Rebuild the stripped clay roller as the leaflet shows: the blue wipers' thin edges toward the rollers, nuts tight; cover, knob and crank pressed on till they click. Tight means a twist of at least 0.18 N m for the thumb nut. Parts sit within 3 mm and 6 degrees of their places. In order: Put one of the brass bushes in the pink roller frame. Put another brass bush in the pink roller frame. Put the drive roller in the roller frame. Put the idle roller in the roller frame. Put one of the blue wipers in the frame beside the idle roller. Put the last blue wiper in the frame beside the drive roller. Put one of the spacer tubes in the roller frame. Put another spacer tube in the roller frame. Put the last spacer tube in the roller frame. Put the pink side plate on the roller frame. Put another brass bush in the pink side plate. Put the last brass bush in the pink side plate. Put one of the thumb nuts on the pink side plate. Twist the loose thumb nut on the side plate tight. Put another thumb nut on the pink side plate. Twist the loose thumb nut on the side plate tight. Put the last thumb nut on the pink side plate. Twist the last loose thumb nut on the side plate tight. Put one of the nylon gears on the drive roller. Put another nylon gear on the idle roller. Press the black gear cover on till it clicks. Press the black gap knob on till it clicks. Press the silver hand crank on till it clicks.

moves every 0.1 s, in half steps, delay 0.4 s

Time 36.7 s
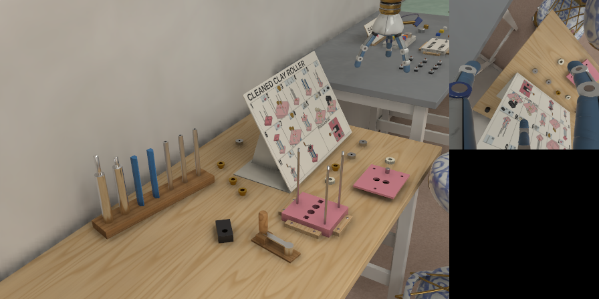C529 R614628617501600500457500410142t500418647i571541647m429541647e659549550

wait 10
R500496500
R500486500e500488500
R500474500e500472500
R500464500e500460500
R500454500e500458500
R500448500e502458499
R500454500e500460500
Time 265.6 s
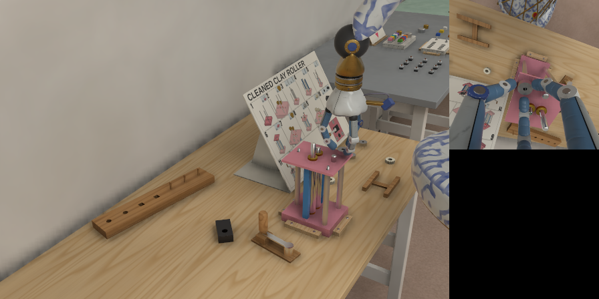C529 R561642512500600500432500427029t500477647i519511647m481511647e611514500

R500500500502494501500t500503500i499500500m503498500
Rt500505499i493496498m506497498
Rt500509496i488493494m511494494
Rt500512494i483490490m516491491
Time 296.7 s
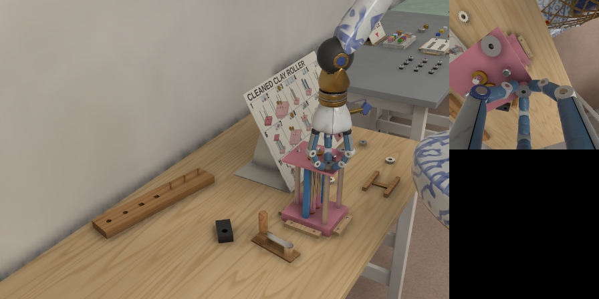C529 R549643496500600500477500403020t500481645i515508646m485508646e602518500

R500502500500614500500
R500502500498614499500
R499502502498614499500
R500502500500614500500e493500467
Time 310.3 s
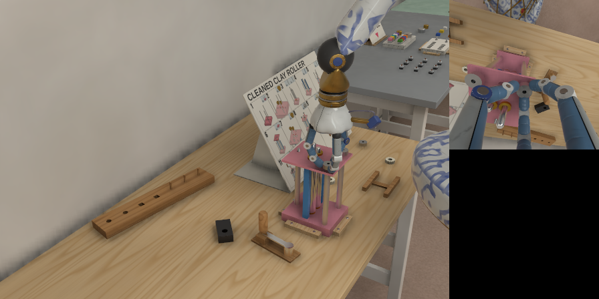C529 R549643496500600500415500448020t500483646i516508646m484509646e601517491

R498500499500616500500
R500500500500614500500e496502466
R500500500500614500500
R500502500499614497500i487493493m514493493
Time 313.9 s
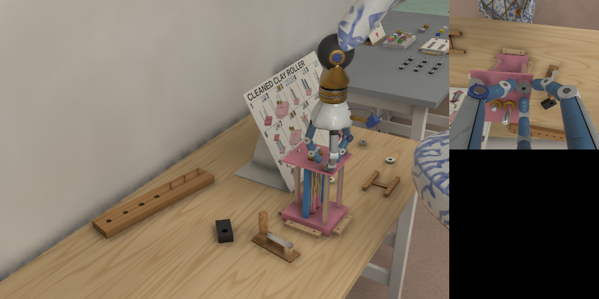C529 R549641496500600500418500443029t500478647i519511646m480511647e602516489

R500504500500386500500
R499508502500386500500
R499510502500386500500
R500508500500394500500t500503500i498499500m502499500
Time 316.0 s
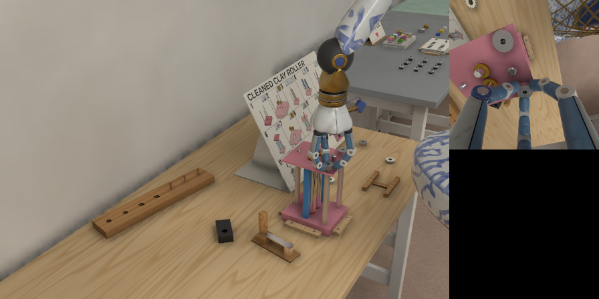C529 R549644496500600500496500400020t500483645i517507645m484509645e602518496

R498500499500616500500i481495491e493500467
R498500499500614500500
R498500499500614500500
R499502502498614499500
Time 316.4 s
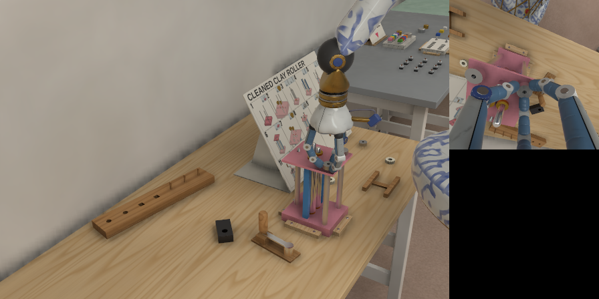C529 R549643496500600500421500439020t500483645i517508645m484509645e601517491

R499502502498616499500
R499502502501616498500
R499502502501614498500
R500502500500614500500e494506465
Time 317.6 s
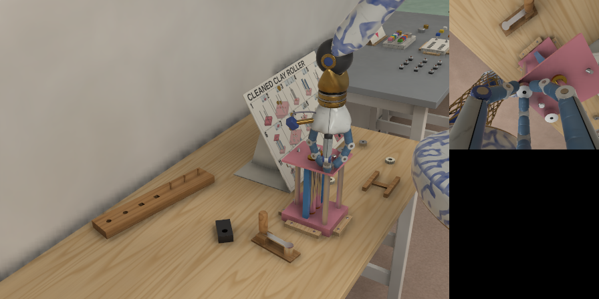C529 R549643496500600500539500592020t500483645i516509645m484509645e597519472

hold
hold
R503504499501496498500t500509496i486495494m513493494
R503502499501486498500t500503499i495498498m504498498
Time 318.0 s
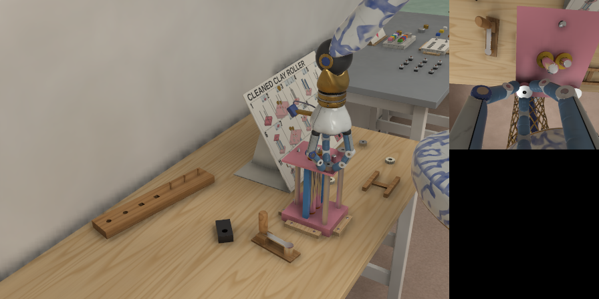C529 R549643496500600500590500544020t500483645i516509645m484509645e596521466

R503498499500448500500t500499500i501500500m499500500
R503494499499406502500t500499500i501501500m499501500e511490524
R502490501499388502500t500499500
R500490500500386500500m500501500
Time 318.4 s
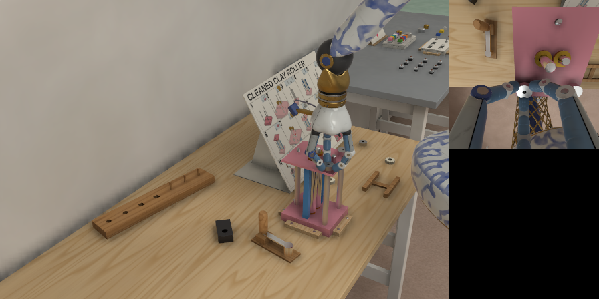C529 R549643496500600500591500542020t500483645i516509645m484509645e596521466

R500492500502386501500t500500499
R500496500501384503500t500499500
R500498500499384502500t500498500i501500500m499501500
R499500502500386500500t500497501i502501501m498501501
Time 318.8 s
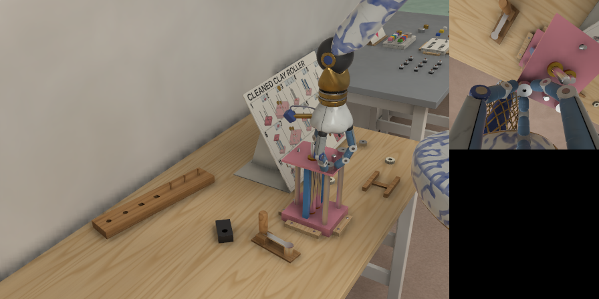C529 R549642496500600500552500586024t500480646i517511646m483509646e598519470

R499500502500386500500
R500500500500386500500
R500498500500386500500m499501500
R500498500500386500500
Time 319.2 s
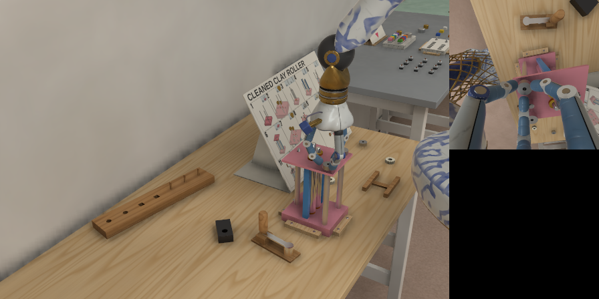C529 R549641496500600500467500595024t500480646i517510646m482510646e600517477

R500500500499386502500
R500500500499386502500
R500500500502386501500e502500518
R500500500502386501500
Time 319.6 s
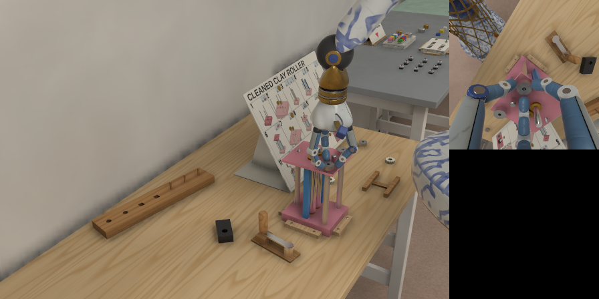C529 R549641496500600500407500536028t500478646i519511646m481511646e601517483

R500500500500386500500
R501500503500386500500
R502500501500386500500
R500500500500386500500
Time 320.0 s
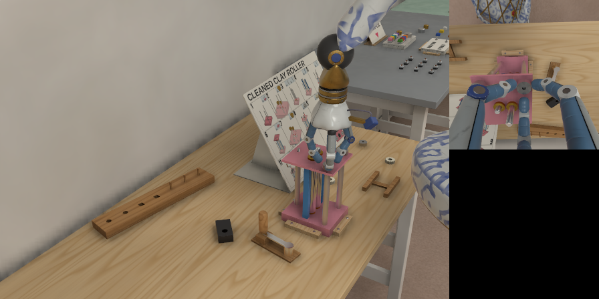C529 R549641496500600500412500452029t500478646i519511646m480511646e602516488

R500504500502386501500e501504520
R500508500502386501500
R500508500500386500500
R499508502500394500500t500502500i498499500m502499500
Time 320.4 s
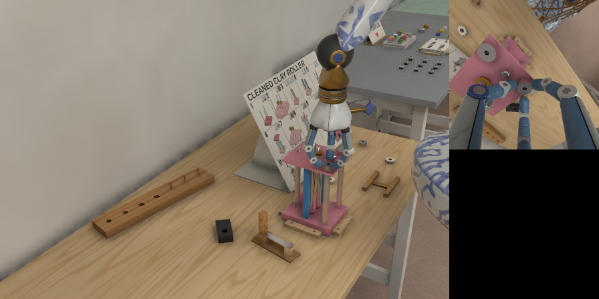C529 R549641496500600500480500402029t500478646i519511646m480511646e603517494

R500506500499432502500t500504500i496498500m504498500
R501502498499474502500t500504500
Rt500501500i498499500m501499500
Rt500505497i493496496m507496496
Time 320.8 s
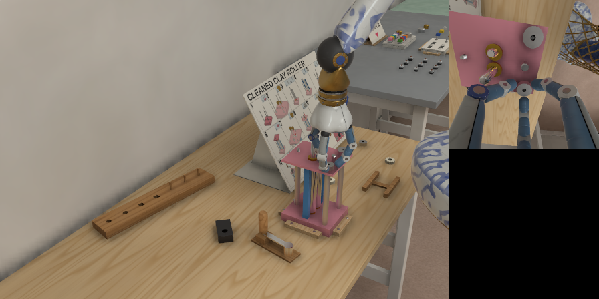C529 R549643496500600500562500421029t500478646i519511646m480511646e603518500

Rt500510495i486492492m514492492
Rt500513494i482490490m517490490
R500500500500508500500i483490490
R500498500500546500500m517491491
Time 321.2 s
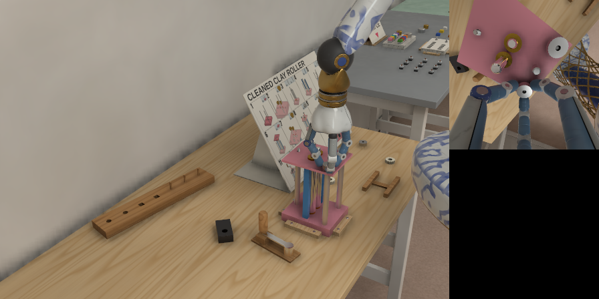C529 R549644496500600500583500444023t500481646i517510647m483510646e603519502

R500498500500586500500
R500500500500606500500
R500500500498608499500m515490491e493494467
R500498500498608499500
R500500500501610498500
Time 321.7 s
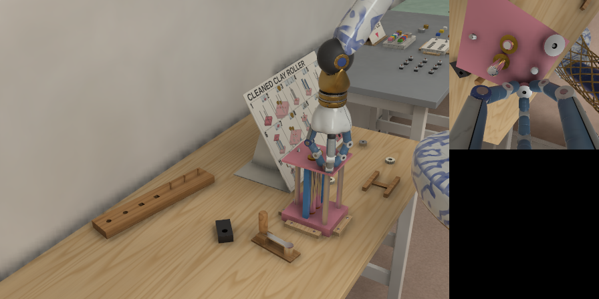C529 R549644496500600500574500433020t500483645i515509646m484509645e602519501

R500500500501608498500
R500500500498608499500i482493490m515489491
R500500500498610499500
R500500500500610500500
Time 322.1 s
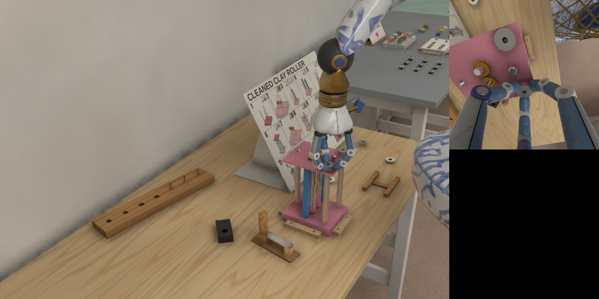C529 R549644496500600500502500400019t500483645i516508646m485510645e601517495

R500500500500608500500
R500500500498608499500
R499500502498608499500
R500500500500608500500e495502468
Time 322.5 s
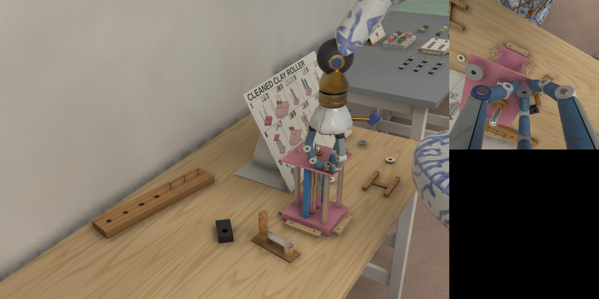C529 R549644496500600500427500431019t500483645i516508646m485509645e600517489

R500500500501610498500
R500500500501610498500
R500502500500608500500
R500502500500610500500
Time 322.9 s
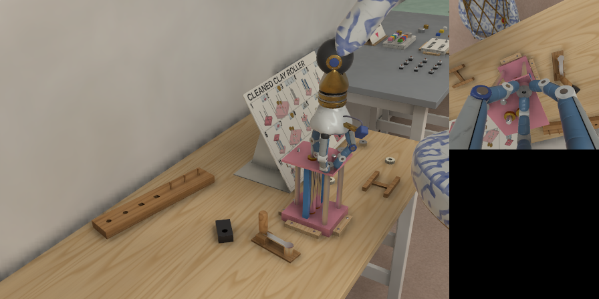C529 R549644496500600500400500507019t500483645i516508646m485509645e599517484

R500502500498608499500
R500502500498608499500t500512494m514489492
R502502501500610500500e494508465
R500502500501610498500
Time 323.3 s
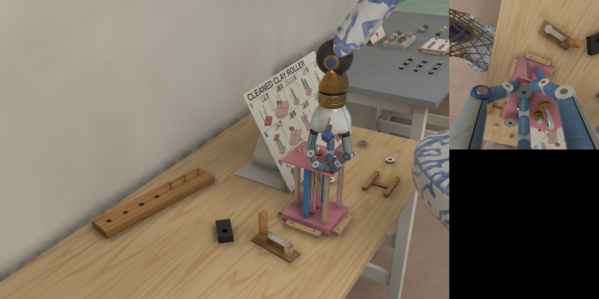C529 R549644496500600500438500579019t500483645i515508645m485509645e598518478

R501502498501610498500
R503502499501602498500
R503502499500562500500
hold
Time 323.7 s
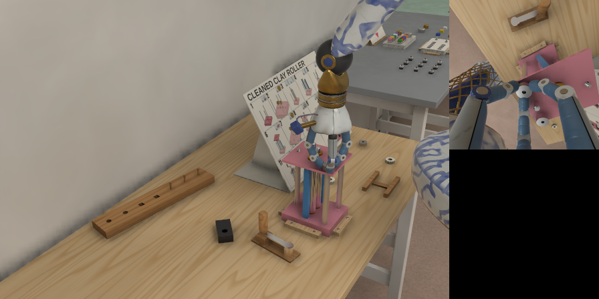C529 R549644496500600500526500596019t500483645i515508645m484509645e596520470

R500502500500502500500
hold
Rt500509496i487495494m511492494
R503502499t500503499i495498498m504497498
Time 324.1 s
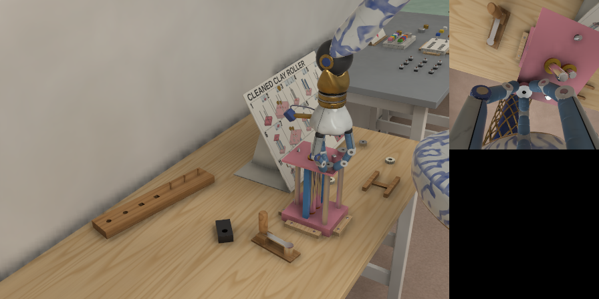C529 R549644496500600500575500566019t500483645i515509645m484509645e596521466

R503502499500488500500t500499500i501500500m499500500
R502498501500456500500t500499500i501501500m499501500
R502494501500422500500t500499500i501501500m499501500
R500490500500408500500
R500488500500406500500
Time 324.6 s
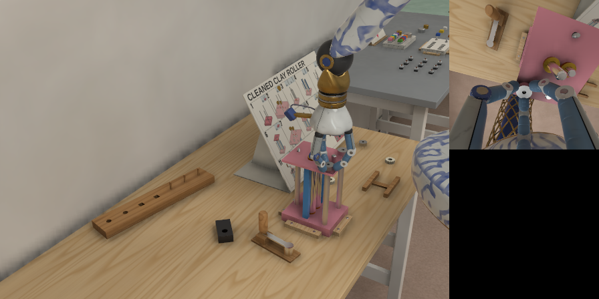C529 R549644496500600500576500565020t500482646i516509646m484509645e596521466

R500492500502406501500t500500499
R500498500501406503500m499500500
R500504500499406502500t500498500i501501500m498501500
R499508502500406500500t500498501m498501501e497502519
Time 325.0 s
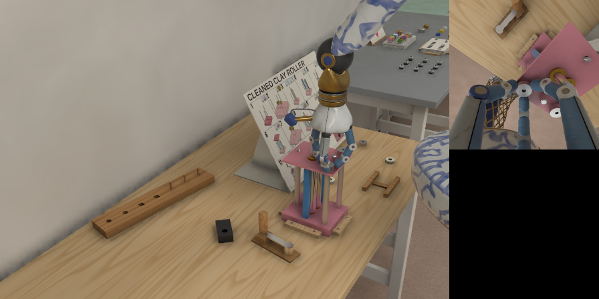C529 R549642496500600500537500593024t500480646i518510646m483510646e597519470

R499508502500408500500t500498501i502501501e496502517
R500508500500412500500t500500501i499499501m501500501
R502506501500444500500t500504501i497498501m503499501
R500502500500478500500i496498500m504498500
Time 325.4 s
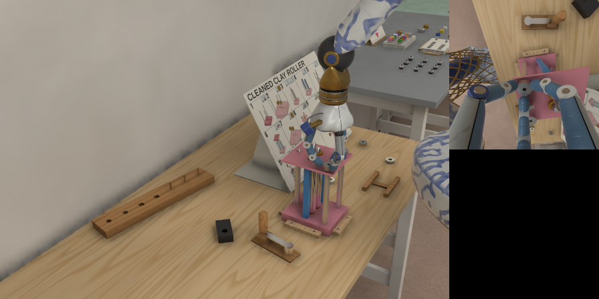C529 R549642496500600500466500594025t500480645i518510646m482510646e599517476

Rt500502500i499500500m502499500
Rt500508496i489493494m510494494
Rt500515492i480488488m519489488
Rt500515492i480487488m519489488
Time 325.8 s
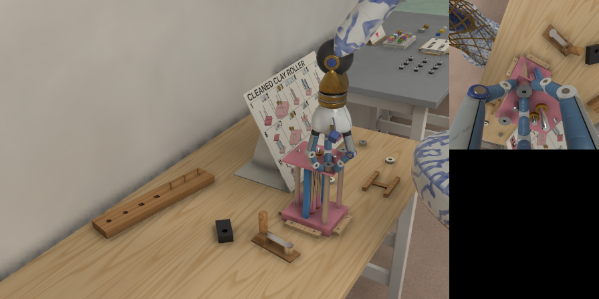C529 R549644497500600500419500559026t500479647i518510647m482510647e599518479

R500500500500504500500t500511494i485490491m514492492
R500500500500516500500t500513494i483489490m516490491
R500500500500530500500
R501498498500536500500t500514493i482489489m516490490
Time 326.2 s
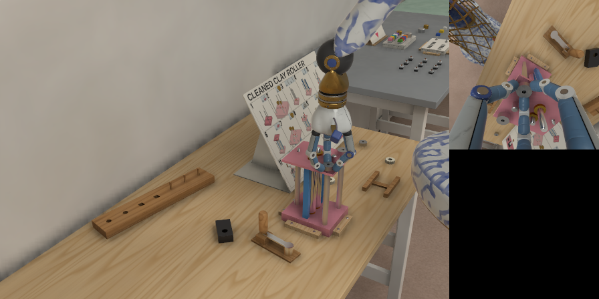C529 R549644496500600500418500557020t500482646i516510646m485509646e599518480

R501500498500536500500
R500500500500536500500
R500500500500538500500t500516491i479487486m518487488
R501500498498538499500t500519490i476486484m519484486
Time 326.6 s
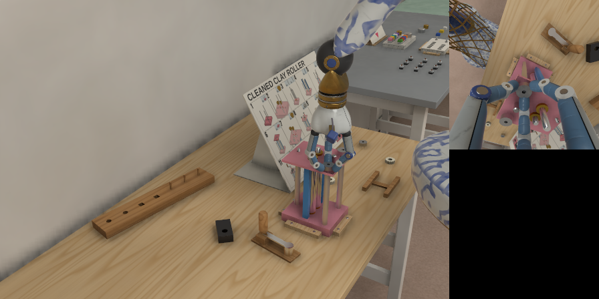C529 R549644496500600500425500566020t500482646i516509646m485509645e598518479

R501500498498536499500t500522488i473486482m520481484
R501500498500526500500m519478484
R501500498499518502500i473488482
R501500498499514502500m518477484
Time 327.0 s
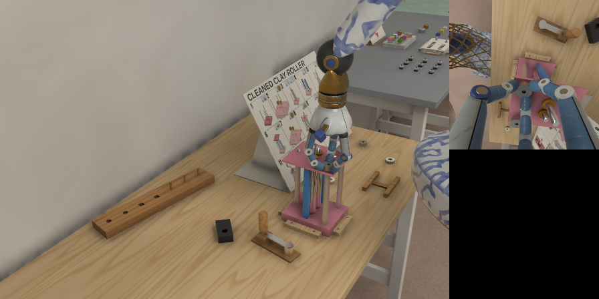C529 R549644496500600501446500584020t500481646i516508646m488512645e598518477

R501502498499512502500
R501502498497512501500i473489482m517476484
R501500498497514501500
R501500498499524502500m517475483
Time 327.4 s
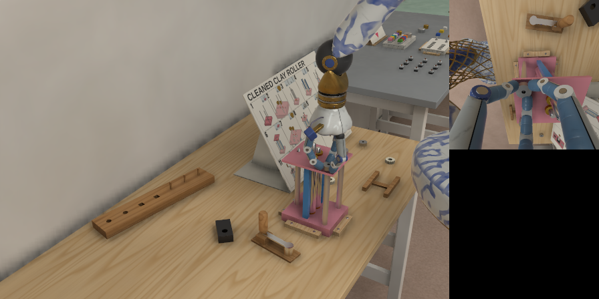C529 R549644496500600501464499593019t500482646i516506645m489513645e598519475

R501500498499532502500
R503500499498536499500
R503500499498538499500
R501500498500538500500
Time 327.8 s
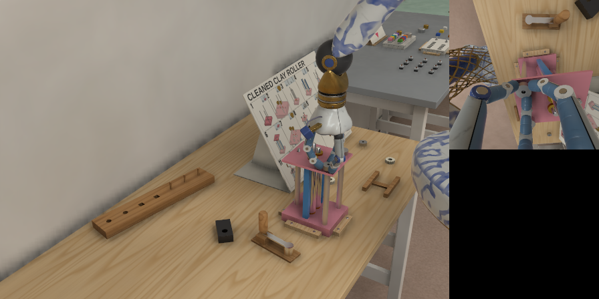C529 R549644496500600500473500596019t500482646i515507645m488512645e598519475

R501500498500536500500i474489483m518475483e498504482
R501500498500536500500
R501500498500536500500
R501500498500538500500
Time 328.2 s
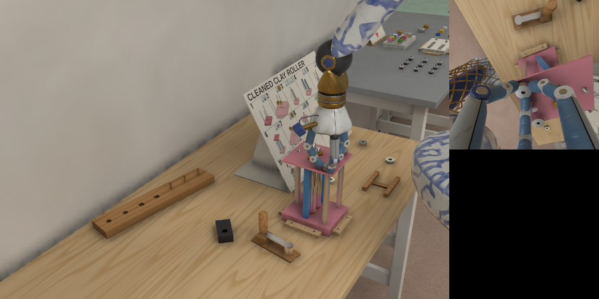C529 R549644496500600500499500600019t500482646i514508645m487511645e597519473

R501500498500538500500
R501500498500538500500i475490484m518474482
R501500498500536500500t501522487
R501500498500526500500t501521488i474489483m522481483
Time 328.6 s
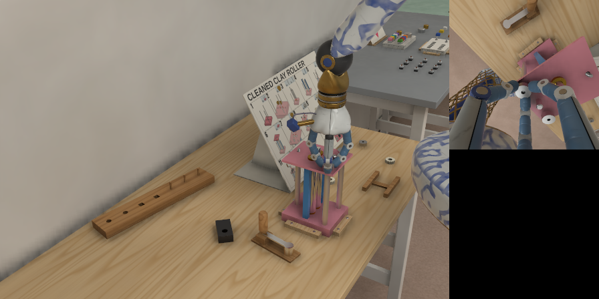C529 R549644497500600500526500596018t500482646i514508645m486510645e597520470

R501500498500518500500m523484483
R502500501501514498500i474486482m524496488
R506502502499512497500t500515491i476482481m509512501
R508502503500512500500t500514492i479483484m509514502
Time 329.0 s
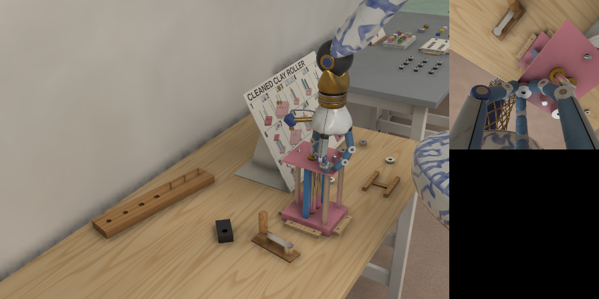C529 R549644496500600500554500584019t500483645i514509645m482501645e596520468

R508502503500514500500i480483485m509517503
R508502503501522498500i481483485m510519503
R508502503499532497500t500512494i481482485m511520503
R508504503498536499500i480482484m512521502
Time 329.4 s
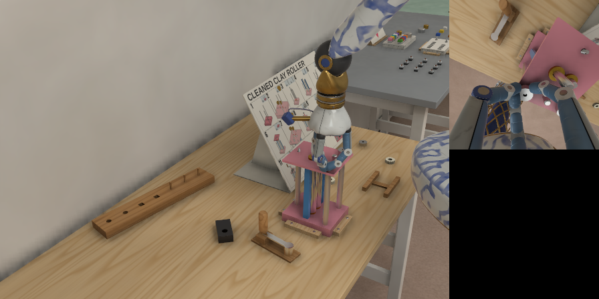C529 R548644496500600500561500579014t500486643i513510645m490488637e596521467

R508504503500536500500m513522502
R508504503501536498500i479485485m513521501
R507504504501534498500t500511494i479487486
R507504504501522498500t500510494i479489486
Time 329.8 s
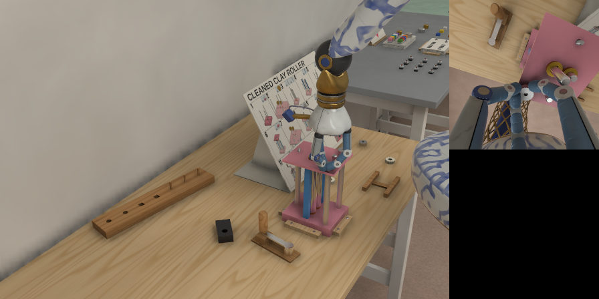C529 R548643496500600500574500568014t500487643i515508645m490490638e596521466

Rm512519501
Ri477490486
Ri476490485
R502500501500500500500
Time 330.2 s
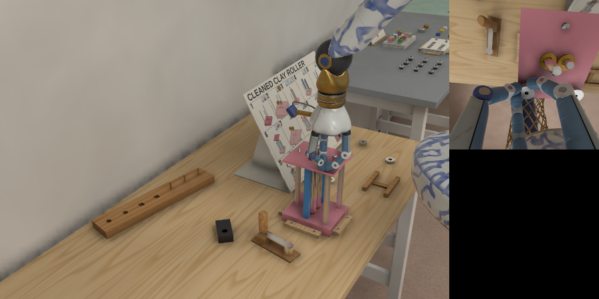C529 R548643496499600499590501543013t500487644i518503645m489492639e595522463

hold
Ri475489483m513517500
Rt500505498i488503497m512503497
Rt500503500i491505499m509504499
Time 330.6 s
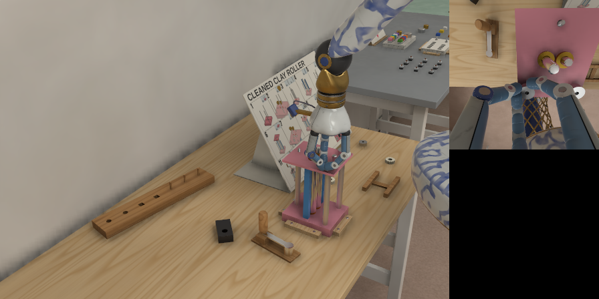C529 R548643496500600499591501542013t500488643i518503645m489493639e595522463

Ri493503499m507502499
R512508508501496498500t500498500i498506501m502505501
R513508509501480498500t500491502i507511504m494511504
R512504508501442498500t500488503i512515507m489515507
R510498507501406498500t500489503i513518507m487517507
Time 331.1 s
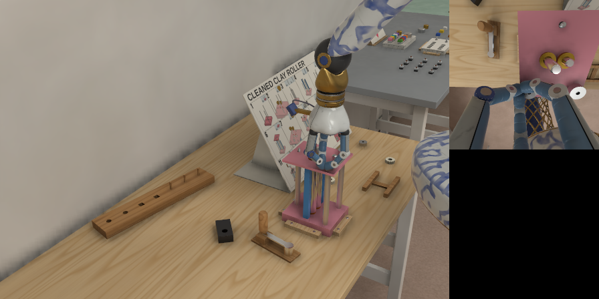C529 R548642495499600499591501541005t500490643i509495640m491496641e596522463

R510496507502392501500t500494502i514519508m487520508
R506496506502390501500t500499501i509515505m490518506
R499494502500390500500i501506502m497509502
R497498501500390500500i497500500m502500500
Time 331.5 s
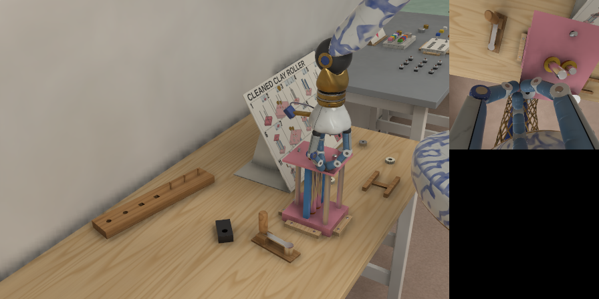C529 R548642495500600500575501566016t500480646i514497641m486495641e596521465

R499504502499392502500i496497499m505497499
R500508500499392502500
R500508500502392501500i498498499
R499510502500404500500t500505499i495497499m503500500
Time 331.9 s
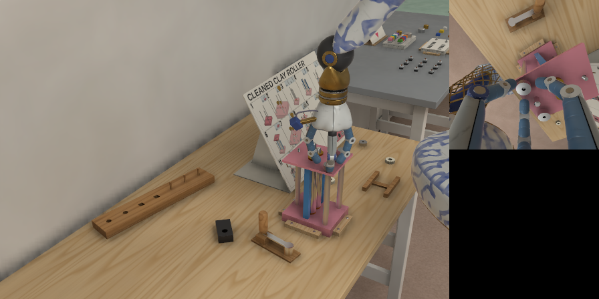C529 R549642496500600500502500600037t500477647i524515648m476515648e599518472

R500506500500444500500t500506499i495497499m504498500
R500502500499480502500t500505500i495497500
Rt500502499i499499499m502499499
Rt500508496i491495495m509495495
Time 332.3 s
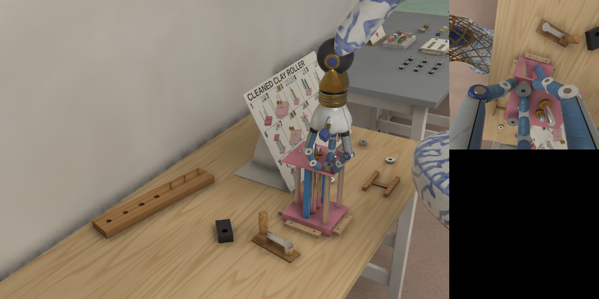C529 R549643496500600501429500570029t500478647i520512647m481511647e599518478

Rt500515492i483490489m517490489
Rt500519490i480488487m521488487
Rt500522488i477486484m524486483
R499498502500506500500i476485484m525486483
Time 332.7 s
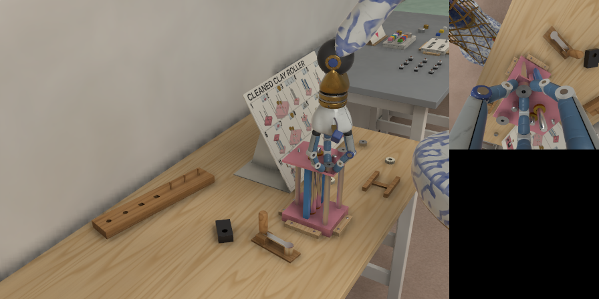C529 R549644496500600500418500557022t500480647i516510646m484509646e599518481

R499498502500520500500e499502487
R500498500500532500500t500522487
R500498500500536500500t500522488i475487483m523485484
R498498499500536500500
R498498499500538500500i473489483m521482484
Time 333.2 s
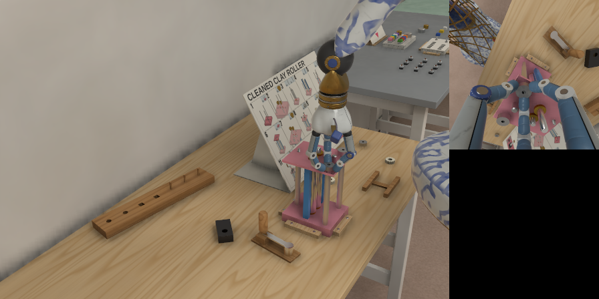C529 R549644496500600500419500558019t500482646i515509645m486508645e599518481

R498498499500538500500
R500500500500538500500i470491482m517479484
R500500500500492500500
Ri469494482m515475485
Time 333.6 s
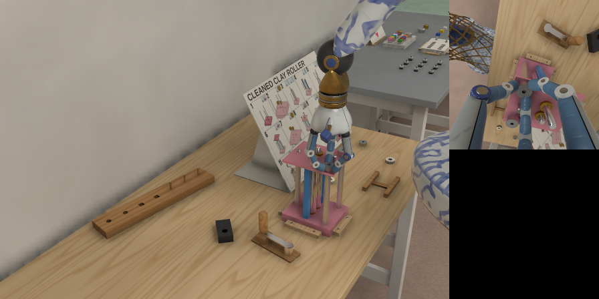C529 R549644496500600500436500577019t500482646i517506645m488511645e598518478

hold
Ri472494483m518476483
hold
R503500502500504500500
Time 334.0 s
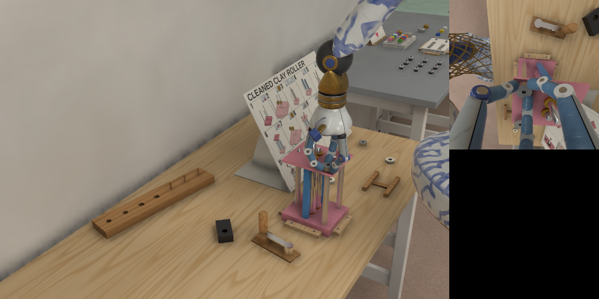C529 R549644496500600500448500585019t500482646i517505645m489512645e598518477

R505500503500518500500t501521488i472495484m518475483
R507500504499532502500
R502500501500500500500i472496484m516473483
hold
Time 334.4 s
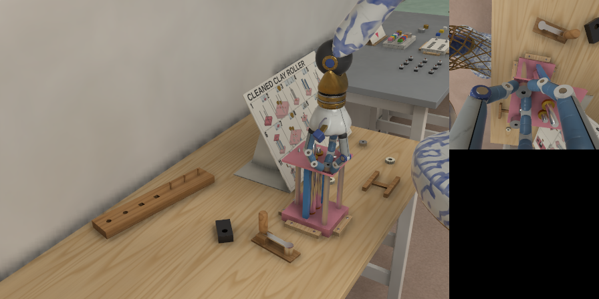C529 R549644496500600500444500583019t500482646i516506645m487512645e598518477

hold
Rt501522488i480489486
hold
hold
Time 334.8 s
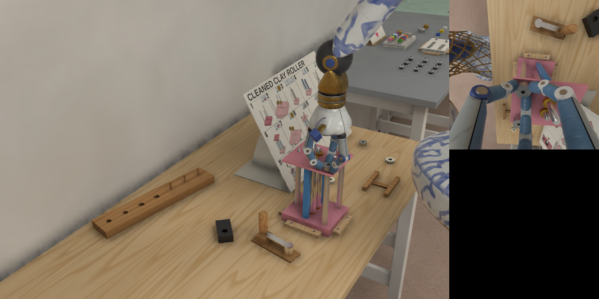C529 R549644496500600501449499586018t500481646i511511644m487510645e598518477

R504500501497510501500t501523488i480488487m517474482
R507500500497526501500
R509500501498536499500
R500500500500488500500
Rt501524487m514472483
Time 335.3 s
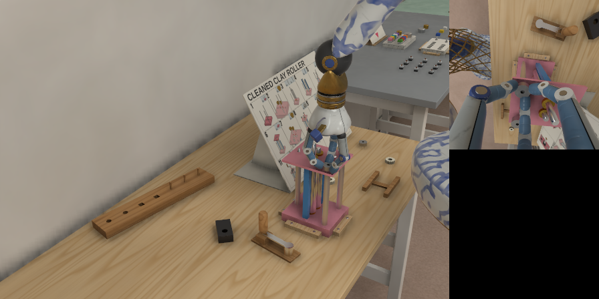C529 R549644496500600501449500586018t500481646i511511644m487510645e598519477

hold
Rt501525486i481489487m516474482
hold
R503500499500508500500t501524487i484490489m515475483
